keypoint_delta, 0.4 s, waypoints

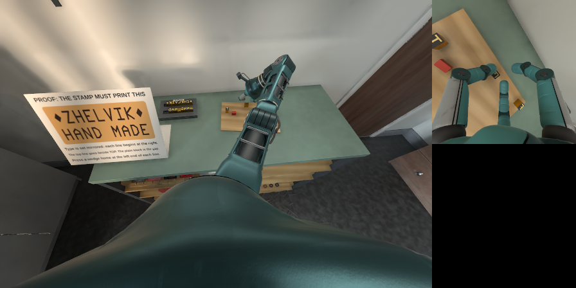R 169 527 598, -7 86 50, 89 -17 42, 32, tips 0 -24 152, 21 12 153, -21 12 152. Base. Camera 599, 0 86 51, 100 0 0

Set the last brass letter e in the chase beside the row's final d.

R501509500504498502496500498t500500501i500500500m500500500
